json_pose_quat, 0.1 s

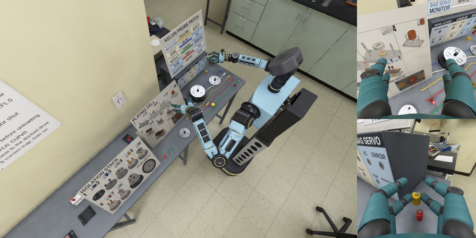R 653 -247 928, 83 53 -18, 54 -84 0, 33, tips 19 -25 131, 19 24 131, -19 15 129, -19 -15 129. L 444 336 1065, 73 -29 -61, -37 -93 0, 112, tips 19 66 131, 19 -66 131, -19 -66 131, -19 66 131. Base. Camera 26 796 2067, 32 -32 -89, -72 -69 -1
{"right": {"position": [0.653, -0.247, 0.928], "rotation": [0.180, -0.738, -0.216, -0.614], "gripper": 0.033, "thumb": [0.019, -0.025, 0.131], "index": [0.019, 0.024, 0.131], "middle": [-0.019, 0.015, 0.129], "ring": [-0.019, -0.015, 0.129]}, "left": {"position": [0.444, 0.336, 1.065], "rotation": [0.083, 0.882, -0.171, 0.431], "gripper": 0.112, "thumb": [0.019, 0.066, 0.131], "index": [0.019, -0.066, 0.131], "middle": [-0.019, -0.066, 0.131], "ring": [-0.019, 0.066, 0.131]}, "base": [0.000, 0.000, 0.000]}

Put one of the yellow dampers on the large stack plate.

{"right": {"position": [0.601, -0.229, 0.939], "rotation": [0.200, -0.727, -0.243, -0.610], "middle": [-0.019, 0.002, 0.124], "ring": [-0.019, -0.002, 0.124]}, "left": {"position": [0.444, 0.336, 1.066]}}
